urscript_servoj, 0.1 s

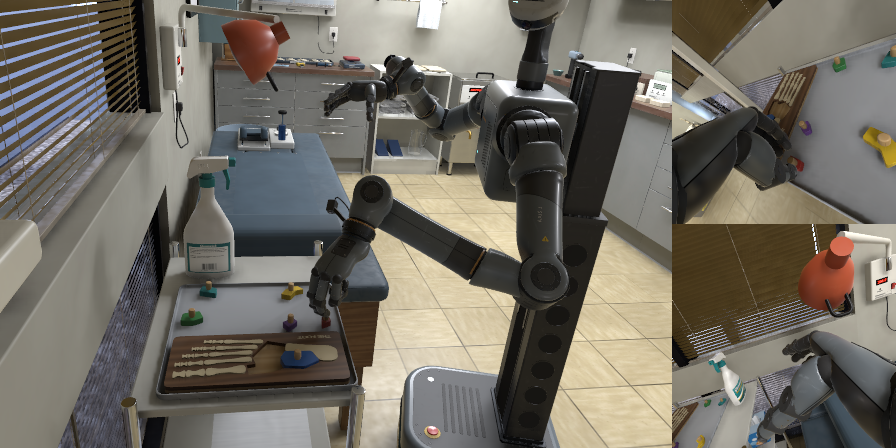R joints 25 57 -3 135 -122 60 -97, 479 -45 1130, 24 80 -54, 97 -18 17, 96, tips 17 -13 122, 29 106 124, 6 107 125, -18 107 121. L joints -10 42 4 124 6 -99 74, 437 479 869, 2 3 -100, -42 -91 -3, 21, tips 17 -28 124, 25 -66 125, 6 -65 125, -13 -40 67. Torso joints 610. Camera 333 1336 1414, 10 -91 -40, -99 -14 6
servoj([0.4352, 0.9995, -0.0559, 2.3524, -2.1232, 1.0432, -1.6972]) # right
rq_move(0) # right
set_thumb([0.017, -0.013, 0.122]) # right
set_index([0.029, 0.106, 0.124]) # right
set_middle([0.006, 0.107, 0.125]) # right
set_ring([-0.018, 0.107, 0.121]) # right
servoj([-0.1789, 0.7397, 0.0621, 2.1677, 0.1066, -1.7296, 1.2856]) # left
rq_move(199) # left
set_thumb([0.017, -0.028, 0.124]) # left
set_index([0.025, -0.066, 0.125]) # left
set_middle([0.006, -0.065, 0.125]) # left
set_ring([-0.013, -0.040, 0.067]) # left
set_torso([0.610])

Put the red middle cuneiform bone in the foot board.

servoj([-0.1867, 0.7334, 0.0519, 2.1510, 0.0952, -1.7042, 1.2910]) # left
rq_move(197) # left
set_middle([0.006, -0.066, 0.125]) # left
